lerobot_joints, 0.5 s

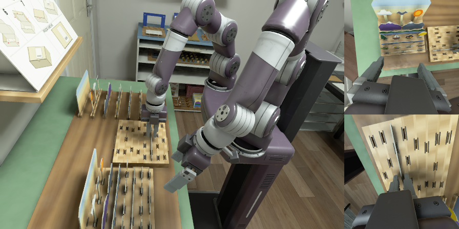R joints -34 28 22 109 1 21 -58, 351 8 65, 0 0 -100, 100 2 0, 16. L joints 47 -12 24 135 54 29 -108, 302 318 204, 44 -11 -89, -24 -97 0, 94. Torso joints 708. Base. Camera 399 721 675, -13 -80 -58, -99 7 13
{"right_j1.pos": -33.9, "right_j2.pos": 27.8, "right_j3.pos": 21.8, "right_j4.pos": 109.0, "right_j5.pos": 0.6, "right_j6.pos": 21.0, "right_j7.pos": -57.8, "right_grip.pos": 18, "left_j1.pos": 46.9, "left_j2.pos": -11.9, "left_j3.pos": 24.4, "left_j4.pos": 135.2, "left_j5.pos": 53.7, "left_j6.pos": 29.4, "left_j7.pos": -107.9, "left_grip.pos": 100, "t1.pos": 708.2, "forward.pos": 0.0, "left.pos": 0.0, "turn_left.pos": 0.0}

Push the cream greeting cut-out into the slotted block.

{"right_j1.pos": -15.8, "right_j2.pos": 17.7, "right_j3.pos": 23.7, "right_j4.pos": 119.3, "right_j5.pos": 0.7, "right_j6.pos": 19.2, "right_j7.pos": -76.0, "right_grip.pos": 18, "left_j1.pos": 46.9, "left_j2.pos": -12.0, "left_j3.pos": 24.4, "left_j4.pos": 135.2, "left_j5.pos": 53.7, "left_j6.pos": 29.3, "left_j7.pos": -108.0, "left_grip.pos": 100, "t1.pos": 708.2, "forward.pos": 0.0, "left.pos": 0.0, "turn_left.pos": 0.0}
